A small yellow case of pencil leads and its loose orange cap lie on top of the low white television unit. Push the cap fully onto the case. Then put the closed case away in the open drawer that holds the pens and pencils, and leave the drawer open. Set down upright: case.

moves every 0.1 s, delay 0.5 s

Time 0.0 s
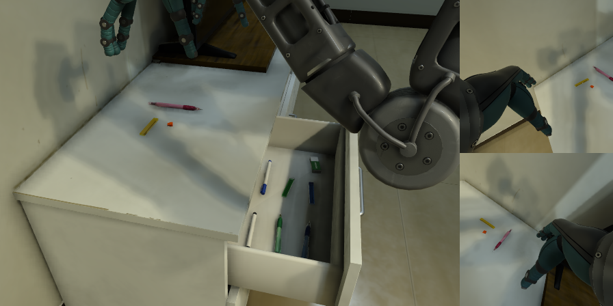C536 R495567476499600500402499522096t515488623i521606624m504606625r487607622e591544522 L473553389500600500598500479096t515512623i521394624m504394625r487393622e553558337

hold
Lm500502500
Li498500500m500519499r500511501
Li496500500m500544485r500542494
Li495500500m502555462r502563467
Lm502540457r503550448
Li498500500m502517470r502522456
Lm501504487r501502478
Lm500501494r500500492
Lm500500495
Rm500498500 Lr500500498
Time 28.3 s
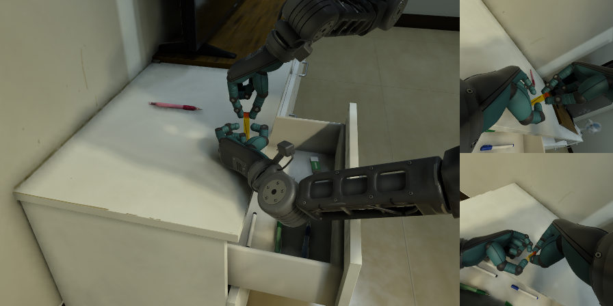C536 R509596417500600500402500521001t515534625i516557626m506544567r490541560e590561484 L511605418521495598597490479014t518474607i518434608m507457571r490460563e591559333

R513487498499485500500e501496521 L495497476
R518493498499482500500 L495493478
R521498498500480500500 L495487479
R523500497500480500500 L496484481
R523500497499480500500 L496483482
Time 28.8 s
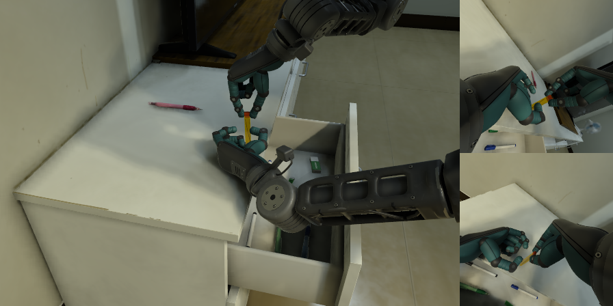C536 R510594417500600500402500518001t515534625i516557626m506544567r490541560e590560486 L509605412521495598597490479014t518474607i517433608m507457574r490460566e591559330

R522500497499480500500 L496484483
R521500498499480500500 L497485486
R521500498499480500500 L497488488
R521500498500480500500 L498491491e500495489
R521501498500480500500 L499494494
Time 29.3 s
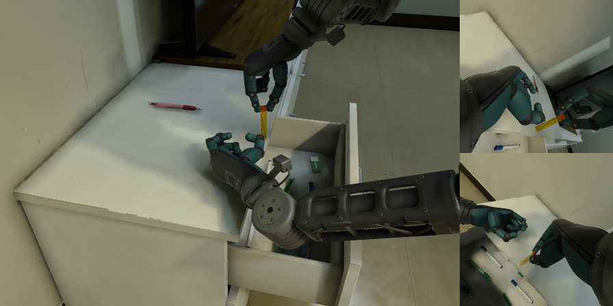C536 R520591416499600500401499486001t515534625i516557626m506544567r490541560e593557498 L507600401521495598597490479014t518474607i517433608m507457574r490460566e592556322

R518504498499480500500 L500497497
R515509498499480500500e492487519
R511514499499480500500
R509518500500480500500
R508520500500480499500
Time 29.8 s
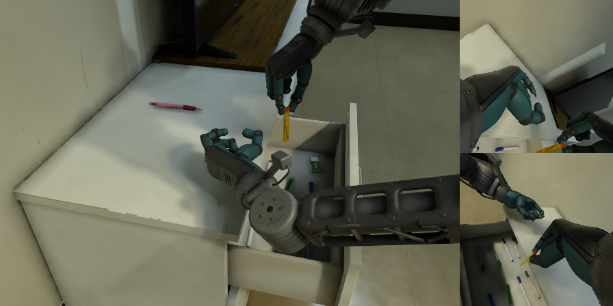C536 R531591415499600499412499452001t515534625i516557626m506544567r490541560e594553509 L506594395521495598597490478014t518474607i517433608m507457574r490460566e593554317

R507520499499480500500
R506520499499480500500 L500500500
R506521500499480500500
R507524499499480500500
R506530499500481500500
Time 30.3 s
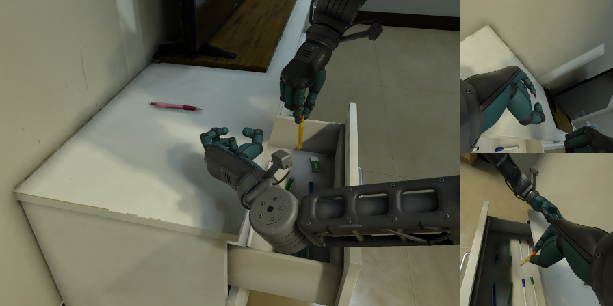C536 R538598414499600499435498424001t515534625i516557626m506544567r490541560e589547517 L506593395521494598597490479014t518474607i517433608m507457574r490460566e593553317

R505538499500486500500
R503544499500492500500
R502547500499495500500
R501546500
R500539501500498500500
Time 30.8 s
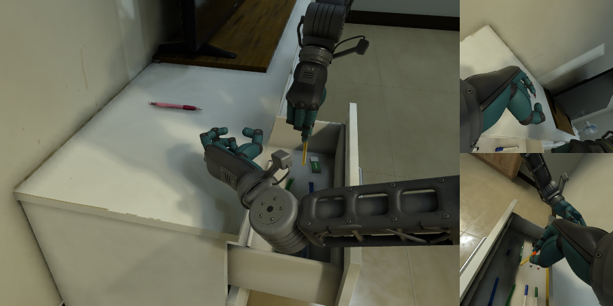C536 R541609414500600498465498406001t515534625i516557626m506544567r490541560e581543519 L506593395521494598597490479014t518474607i517433608m507457574r490460566e593553317

R500530500
R500516500
hold
hold
hold
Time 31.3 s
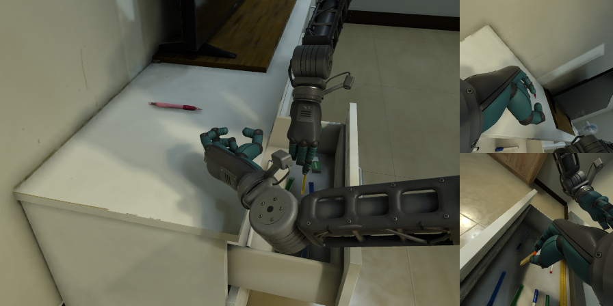C536 R542631413500600497477497403001t515534625i516557626m506544567r490541560e577546513 L506593395521494598597490479014t518474607i517433608m507457574r490460566e593553317

hold
R499501500
R500503500499500500500
R500505500
R500505500
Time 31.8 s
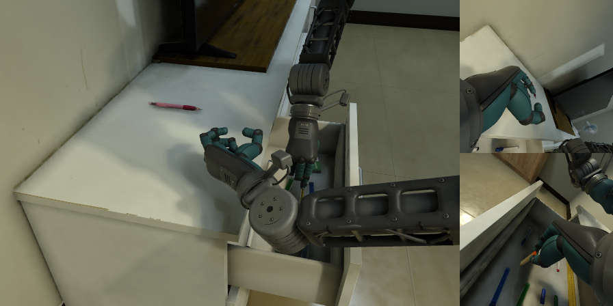C536 R542637413500600497478498403001t515534625i516557626m506544567r490541560e577547511 L506593395521494598597490479014t518474607i517433608m507457574r490460566e593553317

R500504500
R500503500
R500503500
R500503500
R500502500
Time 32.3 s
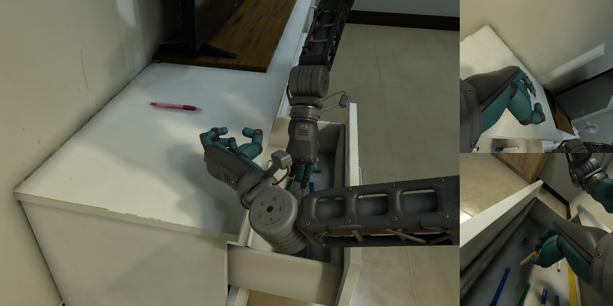C536 R542639413500600497478497403001t515534625i516557626m506544567r490541560e576547511 L506593395521494598597490479014t518474607i517433608m507457574r490460566e593553317

R500502500
R500500500
hold
hold
hold
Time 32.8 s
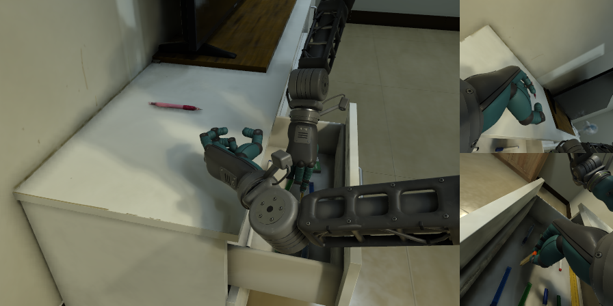C536 R542640413500600497478497403001t515534625i516557626m506544567r490541560e576547510 L506593395521494598597490479014t518474607i517433608m507457574r490460566e593553317

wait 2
Rt501505499i501494498m500500499r500500499
Rt500502500i500498500r500500499
Rt500499500i500501500m500500501r500500501
Rt500497500i500503500m500500501r500500501
Rt500495499i499505499
Rt500490499i499513498m500500502r500499503
Rt500494499i499509499r500499504
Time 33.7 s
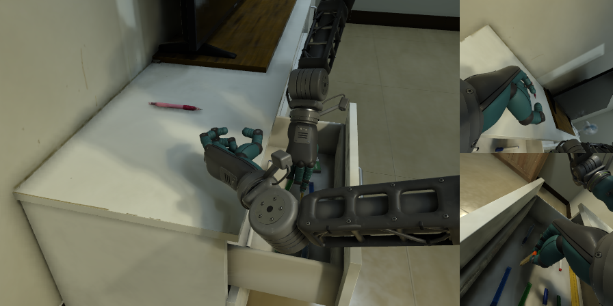C536 R542640413500600497478497403002t515534625i516557626m506544567r490541559e576547510 L506593395521494598597490479014t518474607i517433608m507457574r490460566e593553317

Rt500498500i500505500m500500502r500499504
R500498500m500500502r500500503
R500488500i500499500m500500502r500500502
R500475500m500500502
R500464500m500500502
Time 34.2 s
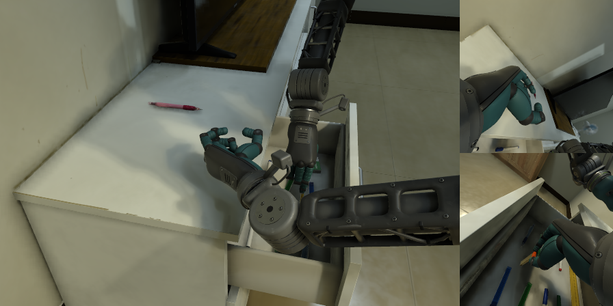C536 R542640413500600497478497403014t515526624i515566625m506544569r490541562e576547510 L506593395521494598597490479014t518474607i517433608m507457574r490460566e593553317

R500458501m500500502
R499455501m500500502
R499455500m500500502
R499455499
R500457500
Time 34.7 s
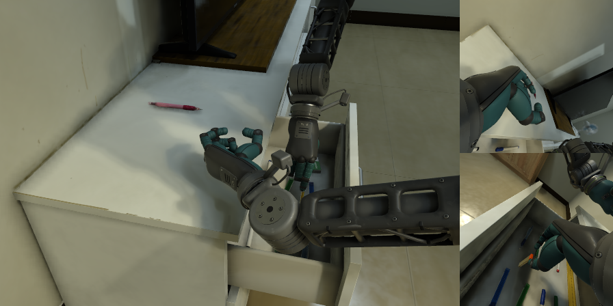C536 R542634413500600497478497403015t515526624i515568625m506544571r490540566e577546514 L506593394521494598597490479014t518474607i517433608m507457574r490460566e593553317

R500463500
R500472500
R500484499
hold
hold
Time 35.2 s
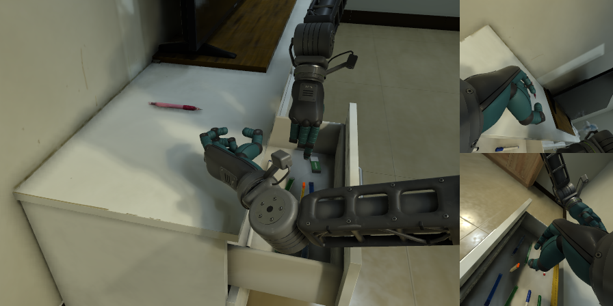C536 R542611413500600497478497403015t515526624i515568625m507543574r490540566e577541521 L506593395521494598597490478014t518474607i517433608m507457574r490460566e593553317

R500500500
hold
hold
hold
hold
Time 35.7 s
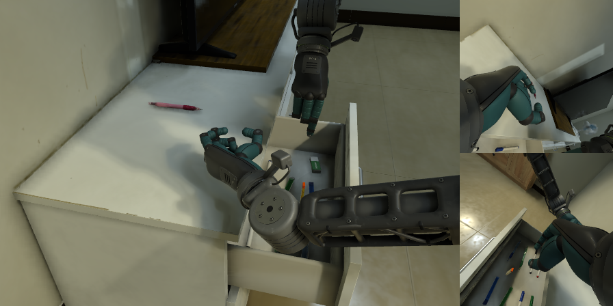C536 R542601413500600497478497403015t515526624i515568625m507543574r490540566e577539522 L506593394521494598597490479014t518474607i517433608m507457574r490460566e593553317

hold
hold
hold
hold
hold
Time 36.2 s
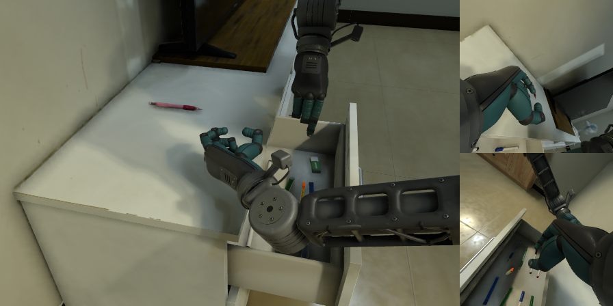C536 R542601413500600497478497403015t515526624i515568625m507543574r490540566e577539522 L506593395521494598597490479014t518474607i517433608m507457574r490460566e593553317

hold
hold
hold
hold
hold
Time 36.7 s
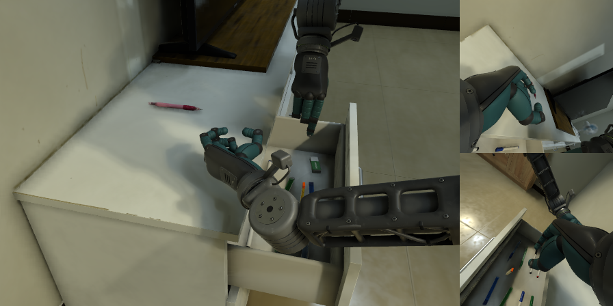C536 R542601413500600497478497403015t515526624i515568625m507543574r490540566e577539522 L506593394521494598597490479014t518474607i517433608m507457574r490460566e593553317

done
